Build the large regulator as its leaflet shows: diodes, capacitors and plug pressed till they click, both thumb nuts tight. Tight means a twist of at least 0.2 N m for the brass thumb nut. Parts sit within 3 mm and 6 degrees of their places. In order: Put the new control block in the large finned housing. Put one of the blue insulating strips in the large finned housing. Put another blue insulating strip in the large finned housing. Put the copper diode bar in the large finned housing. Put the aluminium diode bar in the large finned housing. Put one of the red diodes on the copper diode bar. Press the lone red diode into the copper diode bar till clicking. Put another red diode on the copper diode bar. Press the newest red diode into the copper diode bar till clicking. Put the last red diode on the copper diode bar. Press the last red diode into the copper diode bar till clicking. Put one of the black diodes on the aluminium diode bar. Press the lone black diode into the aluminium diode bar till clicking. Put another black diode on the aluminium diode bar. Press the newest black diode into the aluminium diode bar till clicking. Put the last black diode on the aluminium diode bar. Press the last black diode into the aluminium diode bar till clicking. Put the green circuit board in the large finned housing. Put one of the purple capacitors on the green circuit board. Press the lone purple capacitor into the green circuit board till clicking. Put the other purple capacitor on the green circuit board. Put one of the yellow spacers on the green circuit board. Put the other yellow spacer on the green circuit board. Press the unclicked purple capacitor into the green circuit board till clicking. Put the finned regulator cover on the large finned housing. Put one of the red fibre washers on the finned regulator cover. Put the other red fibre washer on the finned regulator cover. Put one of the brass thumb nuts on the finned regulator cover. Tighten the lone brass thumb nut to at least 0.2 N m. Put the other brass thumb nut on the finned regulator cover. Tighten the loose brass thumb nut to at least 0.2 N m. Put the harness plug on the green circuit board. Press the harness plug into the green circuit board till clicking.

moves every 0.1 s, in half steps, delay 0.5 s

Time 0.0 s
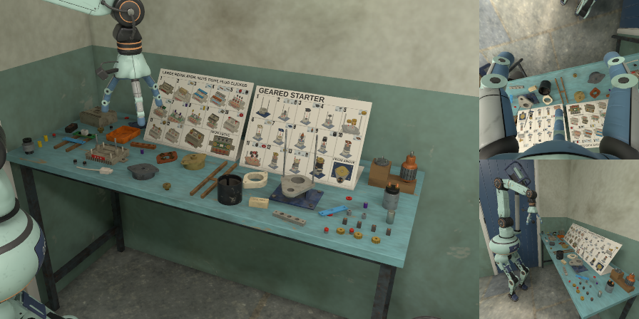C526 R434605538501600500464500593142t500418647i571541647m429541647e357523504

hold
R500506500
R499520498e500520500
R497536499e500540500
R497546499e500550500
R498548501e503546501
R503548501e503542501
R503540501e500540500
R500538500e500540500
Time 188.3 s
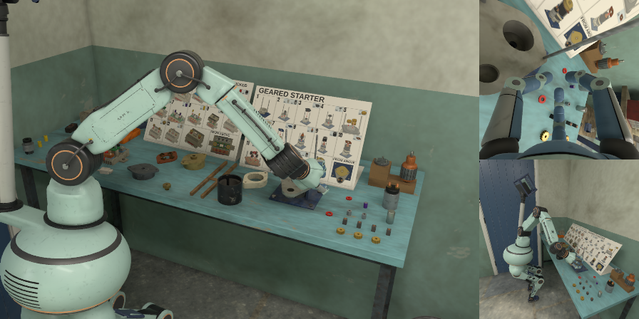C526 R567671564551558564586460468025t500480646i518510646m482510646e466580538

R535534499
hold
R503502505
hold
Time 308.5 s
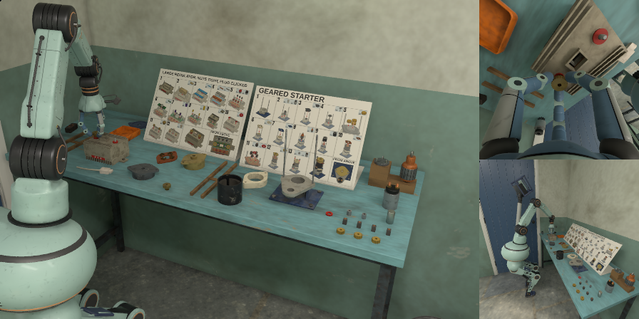C526 R370671656501600500473500404024t500481647i517510647m482510647e374560584

R500498500500614500500t500512494i481492490m518488490
R500498500502614499500t500514493i479491488m519487488
R500500500502614499500t500515493i478491488m520487488
R500498500500612500500
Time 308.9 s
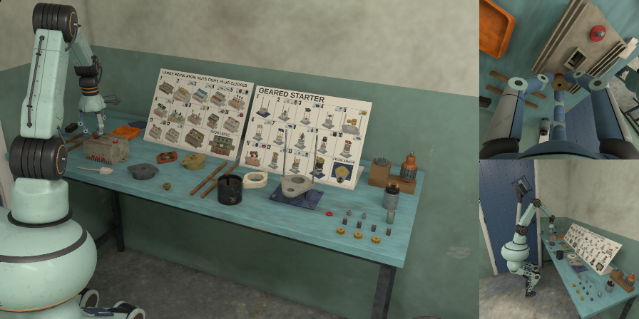C526 R370671656501600500459500409020t500482646i516508647m484510647e374560584

R501498502500616500500
R499500503500614500500
R499498503500612500500
R501498502500616500500
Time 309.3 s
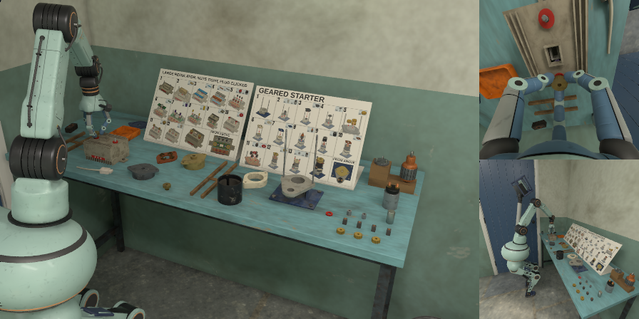C526 R370671656500600500408500460020t500483646i516508646m484509646e375560584

R501500502501616497500
R501498502501614497500i478493488
R501498502500614500500
R501500502500612500500
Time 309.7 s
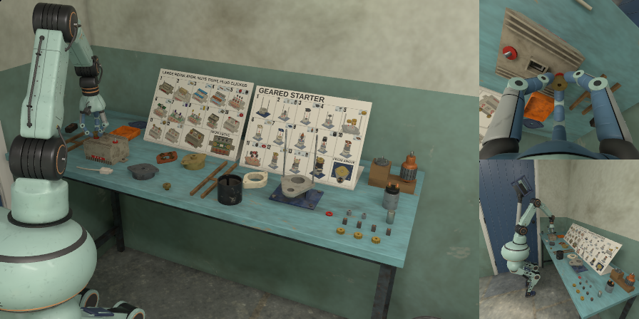C526 R370671655500600500414500551020t500483646i516508646m484509646e375560584

R501498502502614499500
R503498501502614499500
R503500501502614499500
R503500501500612500500
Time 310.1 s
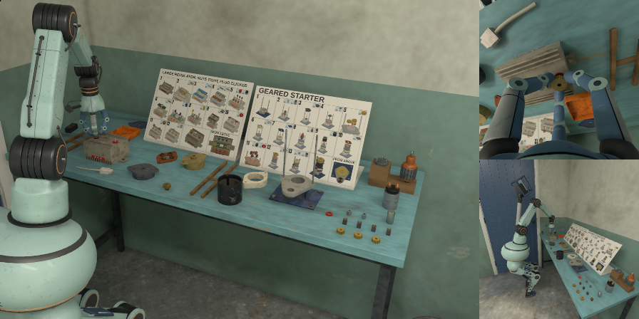C526 R369671655501600500485500599020t500483646i516508646m484509646e374560584

R503498501500612500500
R503498501500614500500
R503500501501614497500
R502500499501614497500
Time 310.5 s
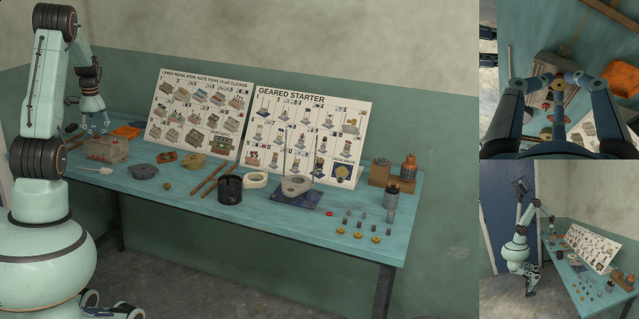C526 R369671655500600500564500576020t500482646i516508646m484509647e375560584

R502498499500614500500
R502498499500614500500
R502498499499606498500t500512494i484494492m516490491
R500498500502566499500t500504499i494498498m506497498
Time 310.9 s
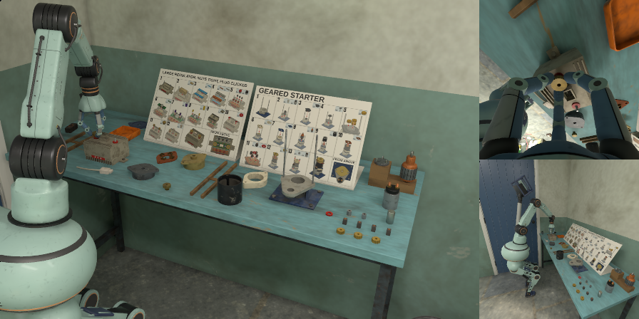C526 R369671656500600500600500502020t500482646i515508646m484509647e375560584

R500498500502526499500t500499500i501500500m499501500
R500498500500504500500t500497500i503501500m498501500
R500498500500492500500t500495499i504503499m496502499
R500498500500452500500t500493499i506504499m495503499
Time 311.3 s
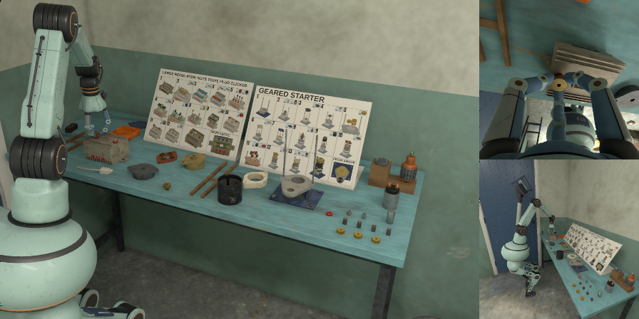C526 R370671656500600500566500425020t500483646i515508646m483508647e375560584

R500498500500408500500t500495500i505503500
R500500500498390501500m498502500
R500500500498386501500i501501501
R500500500500384500500
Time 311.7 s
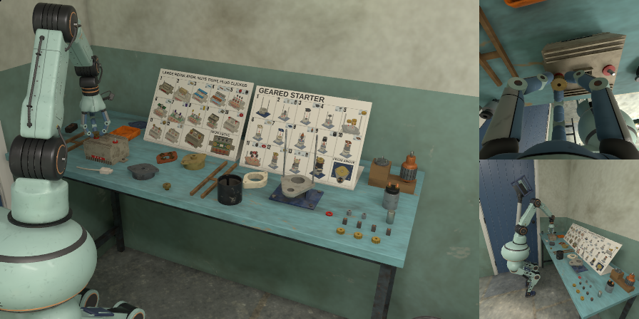C526 R370671656500600500541500409023t500481647i517509647m482510647e375560584

R500500500500386500500
R500500500500386500500
R500500500498386501500
R500500500498386501500
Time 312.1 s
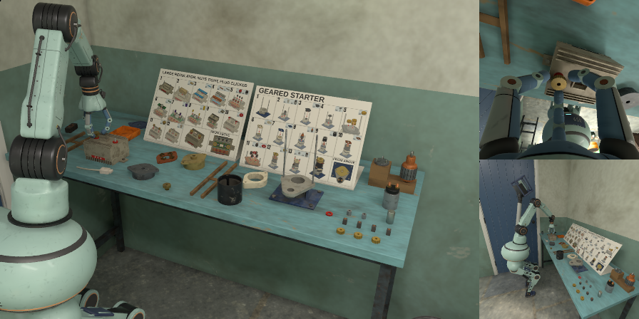C526 R370671656500600500583500445035t500474646i522512646m477512646e375560584

R500500500499386503500
R500500500501384502500
R500500500500386500500
R500500500500386500500
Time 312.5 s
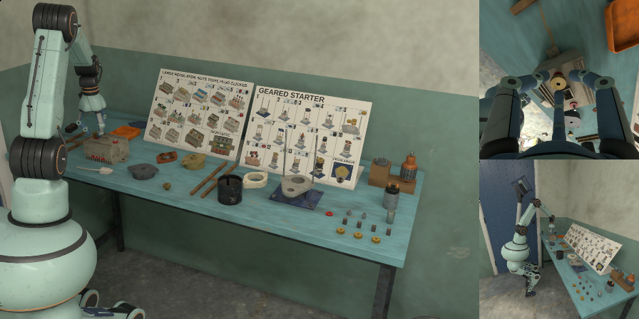C526 R370671656501600500596499527036t500474646i523513647m477513646e374560584

R500500500500384500500
R500500500500386500500
R500500500498386501500
R500500500498386501500
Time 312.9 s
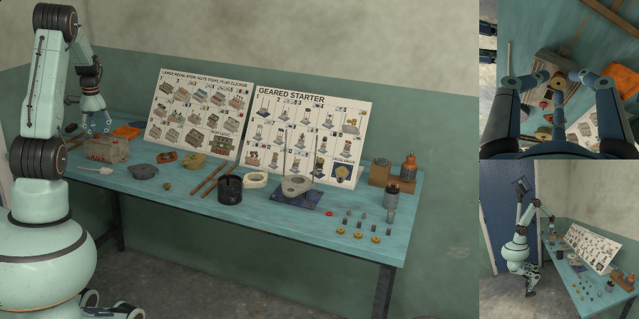C526 R370671656500600500541500591036t500474646i523513647m477513646e375560584

R500500500500384500500
R500500500500384500500
R500500500500388500500
R500500500500386500500
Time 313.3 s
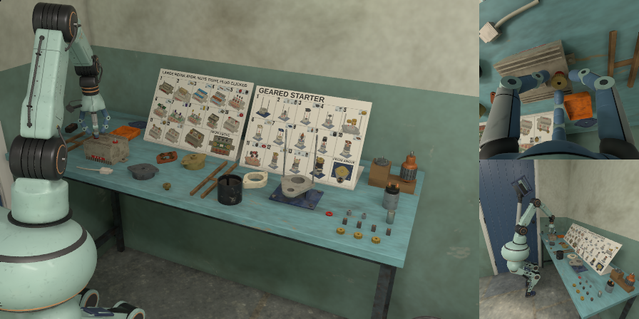C526 R370671656500600500458500591036t500474646i523513647m477513646e375560584

R500500500500384500500
R500500500500386500500
R500500500500388500500t500504500i495497500m504498500
R500502500500386500500
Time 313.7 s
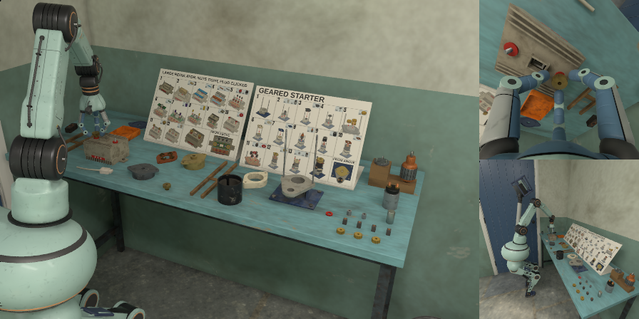C526 R370671656500600500404500528036t500474646i523513647m477513646e375560584

R500504500498392501500t500504500i495497500m504498500
R500502500498432501500t500504500i495497499m504498500
R500500500500476500500t500504500i495497500m504498500
Rt500504500i499500500m504498500
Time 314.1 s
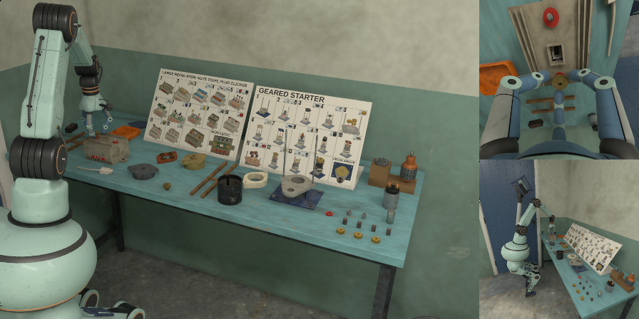C526 R370671656500600500416500445036t500474646i523513647m477513646e375560584

Rm500500499
R500500500500508500500t500505498i491495496m508496496
R500500500500544500500t500510495i484490491m515491492
R500500500500582500500t500510495i484490491
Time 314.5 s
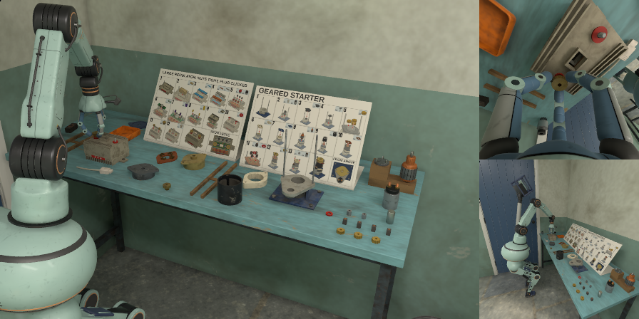C526 R370671656500600499472500404026t500479646i517510647m482511647e375560585

R500500500502600499500t500510495i483492491m515491492
R500500500502602499500t500512494i481492490m516490491
R500500500500604500500t500513493i479492488m518488489
R500500500500604500500t500514493i478491487m518487489
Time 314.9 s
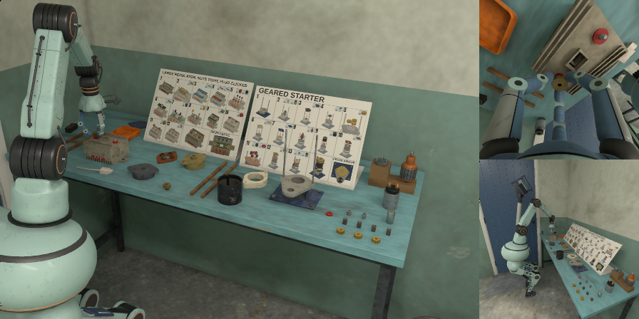C526 R370671656500600500471500404023t500481647i517510647m483510646e375560584

R498500501500604500500
R499498503500604500500i478492488
R501498502500604500500
R499500503502604499500
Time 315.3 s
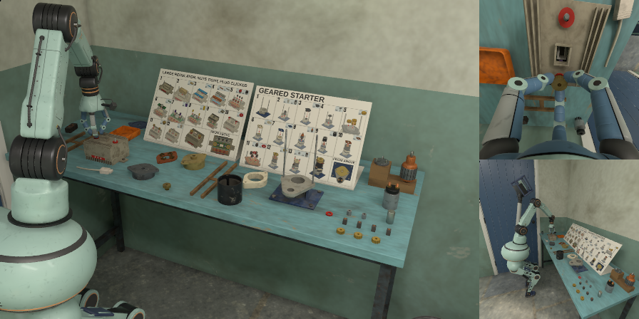C526 R370671656501600500417501444020t500483646i516507646m485510646e375560584

R499500503502604499500
R501498502500604500500
R502500503500604500500
R502500503500604500500
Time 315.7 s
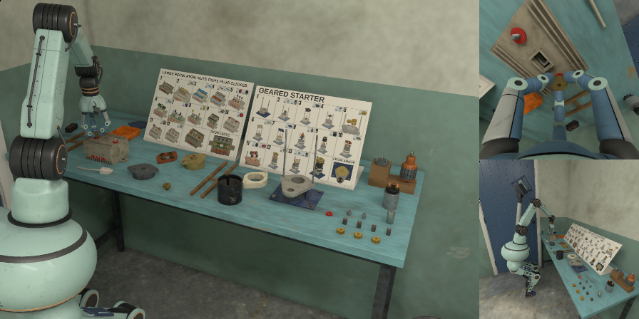C526 R370671655500600500402500518020t500483646i516507646m484510646e375560584

R501498502500602500500
R501498502500596500500t500511495i483494492m514491493
R502498503502560499500t500504499i494498498m505497498
R503498501502522499500t500499500i501501500m499500500
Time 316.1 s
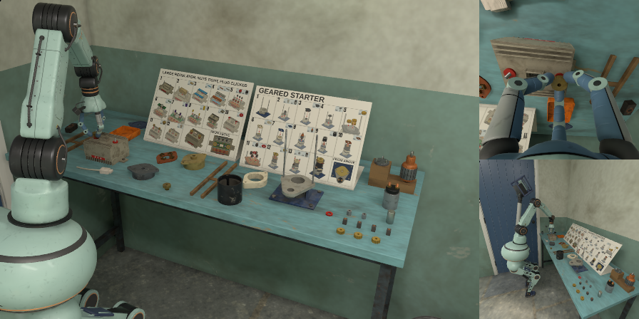C526 R369671655500600500443500582020t500483646i516507646m484509646e375560584

R503498501500504500500t500497500i502502500m497502500
Rt500496499i503503499m496502499
Rt500494500i505505500m494503500
R500500500t500494500i505506500
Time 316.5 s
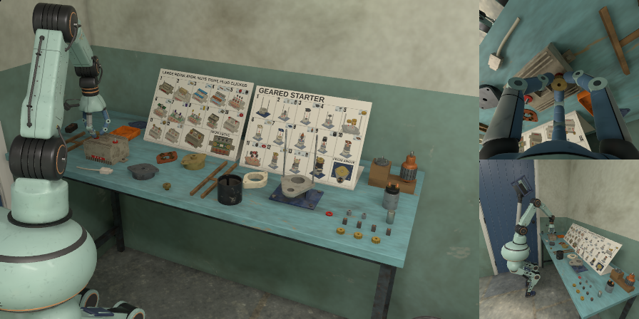C526 R369671655500600500507500600020t500483646i516507646m484509646e375560584

Rt500497500i503503500
Rt500499500
Ri499500500
R500500500500494500500
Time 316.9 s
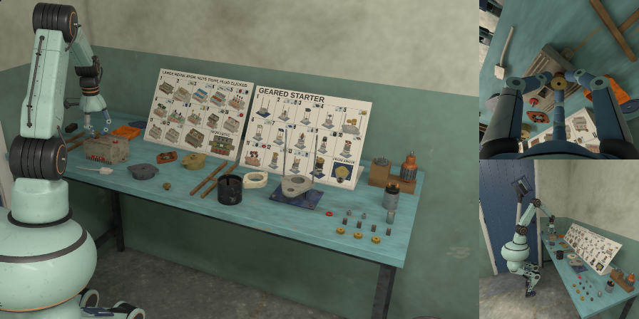C526 R370671656500600500525500597025t500479646i519508647m483511646e375560584

R500498500500462500500
R500498500500428500500t500504500i496498500m503498500
R500500500500414500500
R500504500500416500500t500504500i496497500m504498500
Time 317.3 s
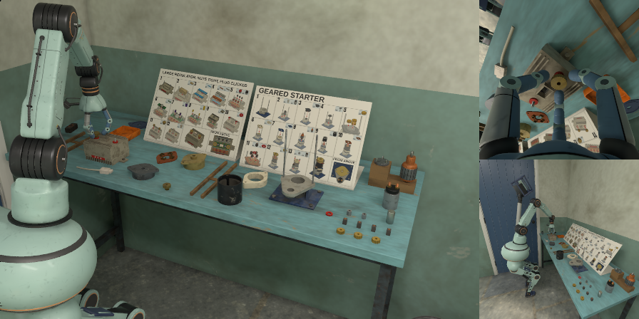C526 R370671656500600500525500597037t500474646i523513646m478513646e375560584

R500504500500448500500t500504500i496497500m504498500
R500502500500482500500t500504500i496497500m504498500
R500500500t500504500i499500500m504498500
Rt500499500i500500499m504498500
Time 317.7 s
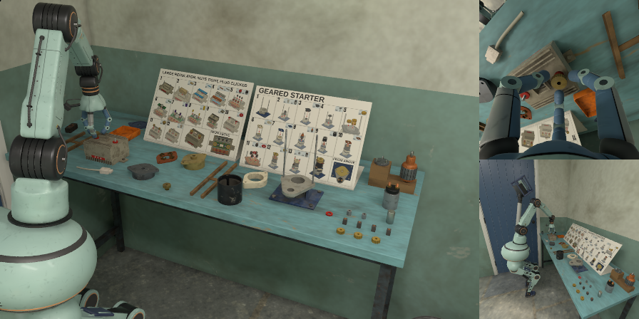C526 R370671656500600500497500600035t500474646i522513647m478513646e375560584

Rt500499500m504498500
Rt500504498i494496497m504497498
R500500500500520500500t500512495i485491493m512493493
R500500500500558500500t500516493i479488489m518489489
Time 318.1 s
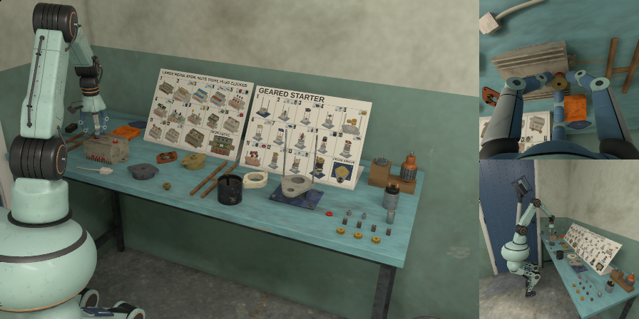C526 R370671656500600500458500591025t500480646i518510647m482510646e375560584

R500500500500584500500m517489489
R500500500500592500500i481490490
R500498500500592500500t500516493i480490489m517488489
R500498500500592500500
R498500501500592500500m516487489
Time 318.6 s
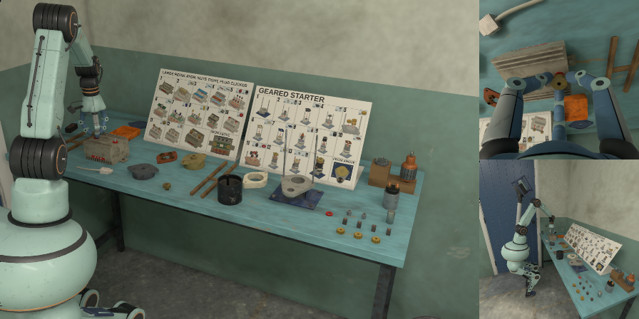C526 R370671656500600500464500593021t500481646i517510646m485509646e375560584

R498500501500592500500t500516492
R498498501502572499500t500518491i477489487m518485487
R498498501502536499500t500520490i475488485m520483485
Rt500521489i473488484m521482484
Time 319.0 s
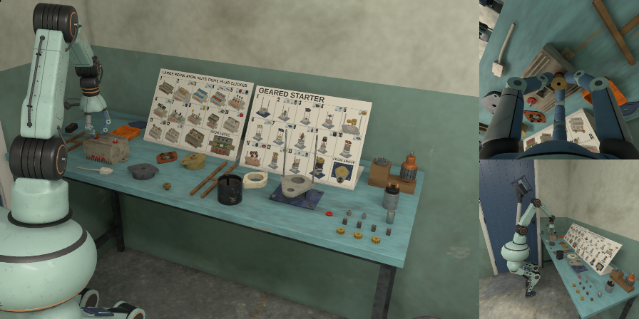C526 R370671656500600500529500596020t500481646i516509646m487510646e375560584

R499500503500502500500
Ri473489484m520481484
R498498501
R498498501500512500500
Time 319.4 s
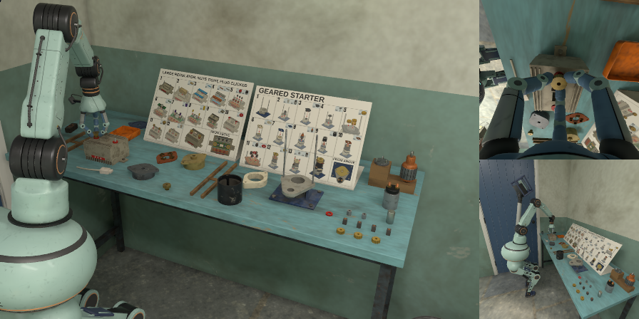C526 R370671655500600500580500561020t500482646i516508646m487510646e375560584

R498500501500536500500
R498498501500552500500
R499498503500556500500
R499500503502546499500i473490484m519480484
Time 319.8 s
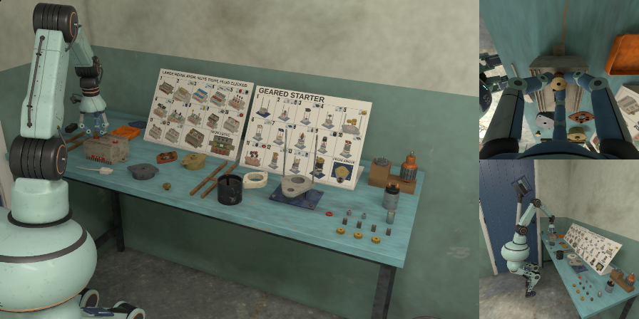C526 R370671655500600500582500557019t500482646i516508646m487510646e375560584

R499498503502522499500
Rm518478484
R499500503500502500500
Ri472492484m518477484
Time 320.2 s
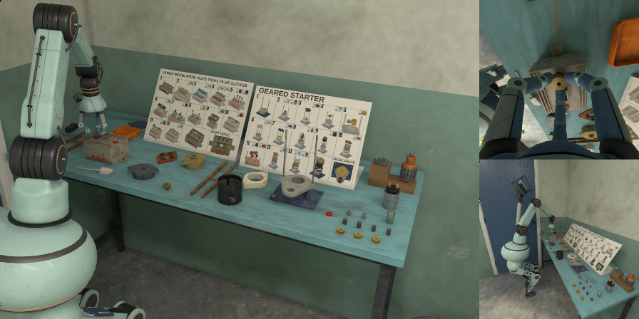C526 R370671655500600500593500537019t500482646i516508646m487510646e375560584

hold
R499498503500514500500
R499498503500536500500
R499500503500552500500
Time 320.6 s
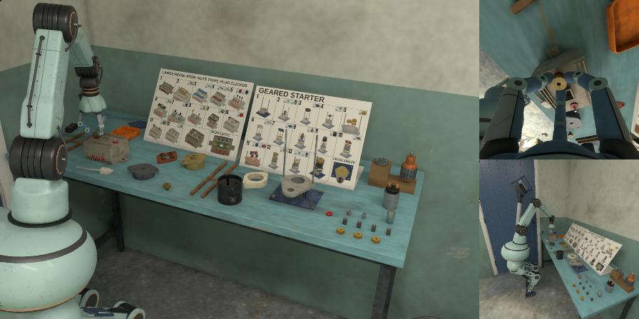C526 R370671655500600500598500517019t500482646i516507646m487511646e375560584

R499498503502560499500t500521488i473492484m517476484
R499498503502546499500
R499500503500524500500
hold
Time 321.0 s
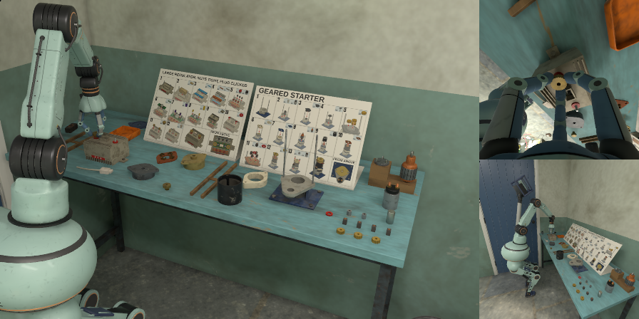C526 R370671655500600500600500510019t500482646i515508646m487511646e375560584

hold
R499498503502518499500i472494485m516474484
R499498503502532499500
R500500504500538500500
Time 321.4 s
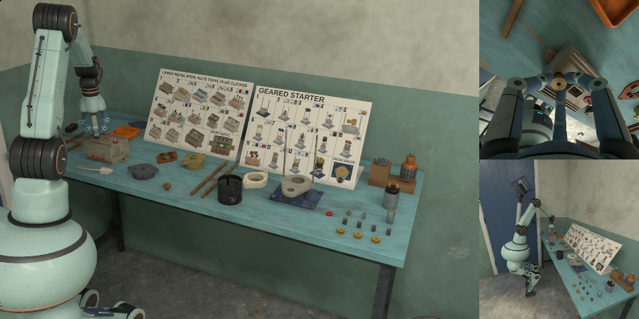C526 R370671655500600500597500475019t500482646i516508646m487511646e375560584

R502500503500536500500i470493483m521482484
R504500502500524500500t500520489i470493482m523486484
Rt500517491i471492482m523499489
Ri474490483m517507494
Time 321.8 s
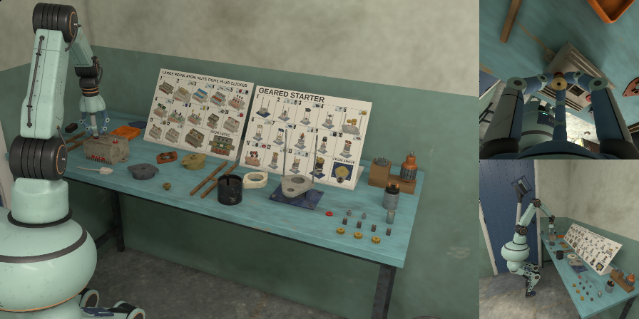C526 R370671655500600500595500470020t500482646i516508646m487511646e375560584

hold
R505500490499504498500
R505500490499524498500
R505500490497546499500
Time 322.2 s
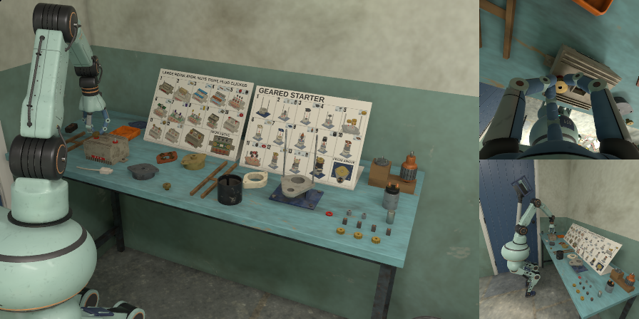C526 R369671657500600501586500449013t500487643i513509645m491488638e374560585

R505500490498556501500
R503500491500556500500
R502502489499536498500t500514492
hold
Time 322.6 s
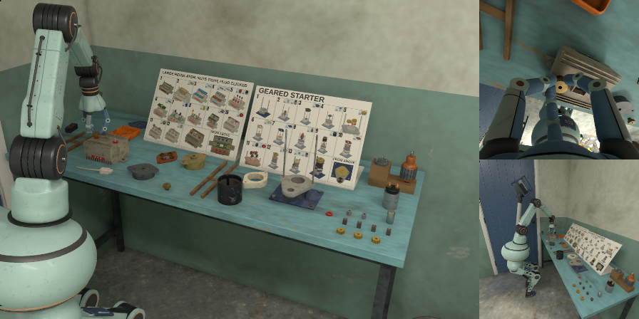C526 R369671657500600501585500447013t500487644i512509645m490489638e374560585

R501502487497502499500
hold
Rt500510495i481493489m512501495
R501500487t500504498i493499497m504501499
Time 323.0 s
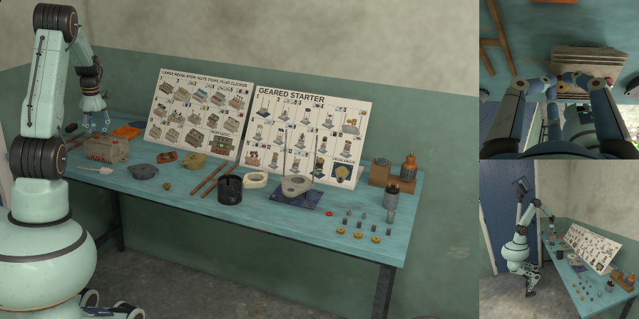C526 R369671657500600501557501418012t500488644i514505645m490490638e375560585

Rt500499500i501501500m499501500
Rt500497499i503503500m497502500
R501500490t500496500i503504500m496504501
Rt500494501i506508500m490515506
Rt500492502i506509501m486520509
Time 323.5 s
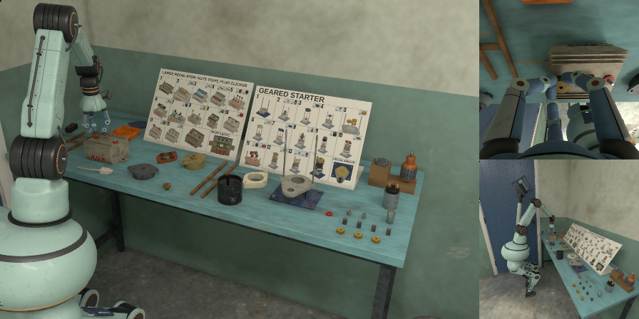C526 R369671657500600501555501417011t500488644i514504645m490490638e375560585

Rt500492502i504507501m486527510
Rt500496501i501503501m488525507
Rm498511502
Rm503500500
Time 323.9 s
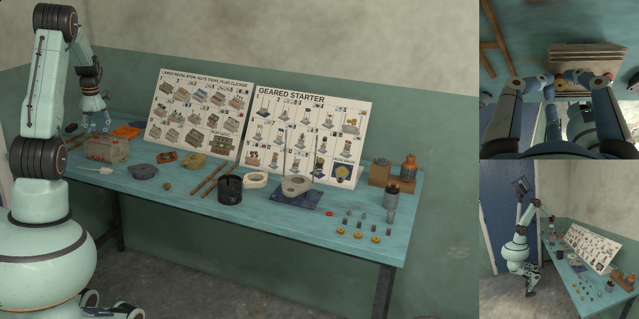C526 R369671656500600500555500416021t500482645i519506646m488488637e375560584

Ri500499500
R500500500500492500500
R500498500500454500500
R500498500500412500500m501499500
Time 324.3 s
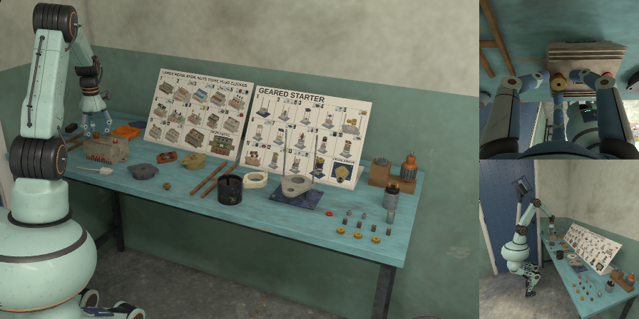C526 R370671656500600500555500417040t500474646i523514647m473516647e375560584

R500498500500392500500
R500500500498390501500
R500500500498390501500
R500500500500390500500
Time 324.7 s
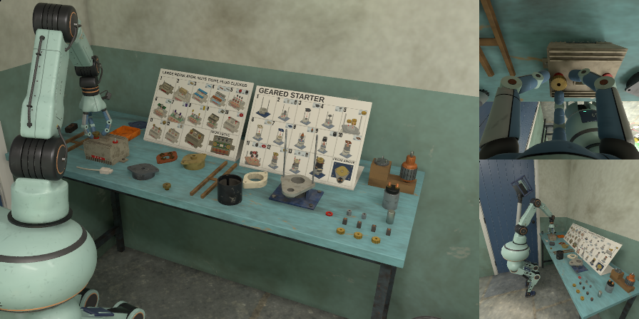C526 R370671656500600500561500421037t500474646i523513647m477514647e375560584

R500500500501388502500
R500500500499388503500
R500500500498388501500
R500500500500390500500
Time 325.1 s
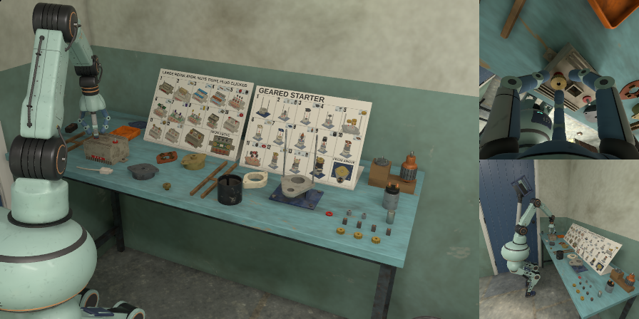C526 R370671656500600500599500487036t500474646i523513647m477513647e375560584

R500500500500390500500
R500500500500390500500
R500500500500390500500
R500500500498390501500
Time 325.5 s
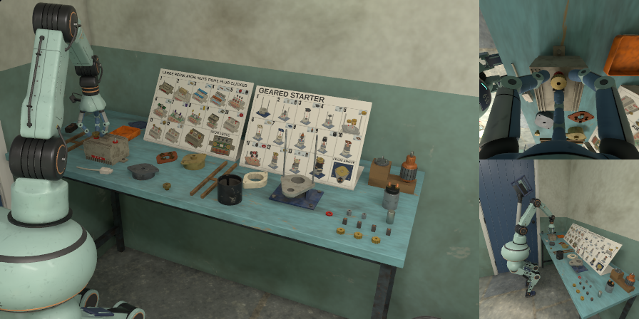C526 R370671656500600500576500565036t500474646i523513647m477513647e375560584

R500500500498390501500
R500500500500388500500
R500500500500390500500
R500500500500388500500
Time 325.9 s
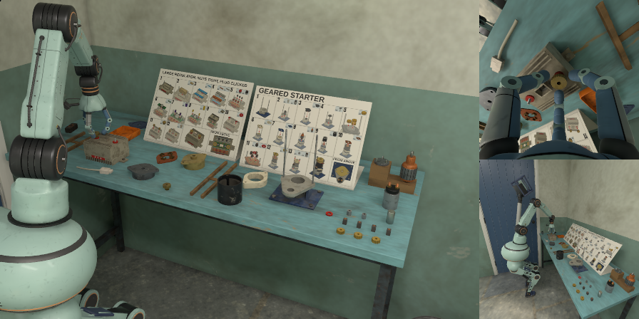C526 R370671656500600500503500600036t500474646i523513647m477513647e375560584

R500500500500388500500
R500500500500390500500
R500500500498390501500
R500500500498388501500
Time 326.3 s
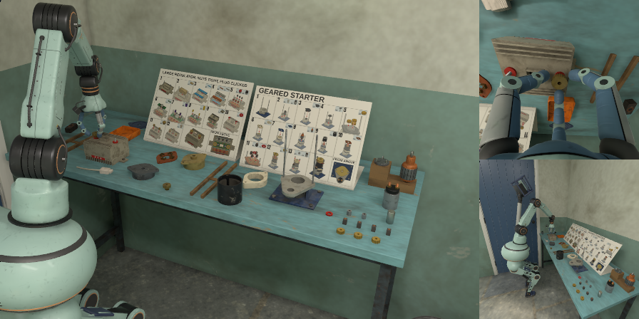C526 R370671656500600500428500569036t500474646i523513647m477513647e375560584

R500500500500390500500
R500500500500390500500t500505500i495498500m505497500
R500502500500390500500
R500504500500398500500t500505500i495497500m505497500
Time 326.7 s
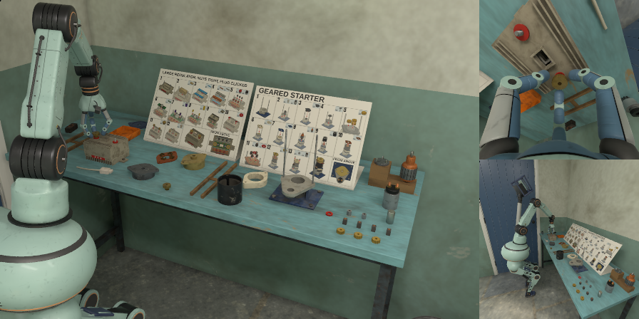C526 R370671656500600500400500503036t500474646i523513647m477513647e375560584

R500504500500436500500t500505500i495497500m505497500
R500502500500476500500t500505500i495497500m505497500
R500500500t500502500i495497499m501500499
Rt500504498i494496497m507496497
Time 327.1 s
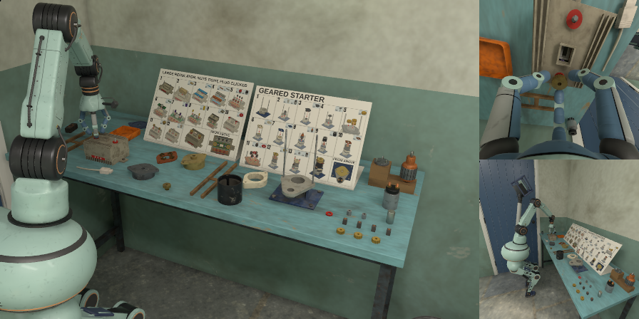C526 R370671656501600500439500421032t500477646i521512647m479512647e375560584

R500500500500504500500t500512494i484491491m518491490
R500500500500524500500t500515492i481489488m522488488
R500500500500544500500m521489488
R500500500500554500500m519489489
